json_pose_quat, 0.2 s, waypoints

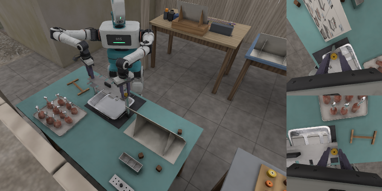R 421 -198 251, 0 0 -100, -74 -67 0, 36. L 622 100 250, 0 0 -100, 63 -78 0, 36. Base. Camera 1478 269 1091, -71 -4 -70, -5 100 -1
{"right": {"position": [0.421, -0.198, 0.251], "rotation": [0.001, -0.915, 0.404, 0.002], "gripper": 0.036}, "left": {"position": [0.622, 0.100, 0.250], "rotation": [0.002, -0.943, -0.332, 0.001], "gripper": 0.036}, "base": [0.000, 0.000, 0.000]}

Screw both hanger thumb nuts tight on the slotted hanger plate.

{"right": {"position": [0.420, -0.198, 0.251], "rotation": [0.000, -0.986, 0.169, 0.000]}, "left": {"position": [0.621, 0.101, 0.250], "rotation": [0.000, -0.833, -0.554, 0.000]}}
